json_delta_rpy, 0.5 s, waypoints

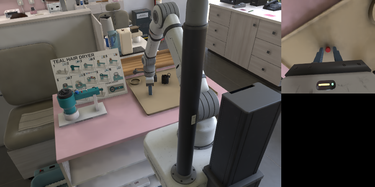R 578 -19 23, -1 0 -100, 92 -40 -1, 32. Base. Camera -456 427 771, 78 -28 -56, -38 -92 -6

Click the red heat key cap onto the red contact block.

{"arm": {"position": {"x": 0.0, "y": 0.0, "z": -4.0}, "rotation": {"roll": 0.0, "pitch": -0.1, "yaw": 0.0}, "grip": 0.00}, "base": {"forward": 0.5, "left": 0.0, "turn_left": 0.0}}
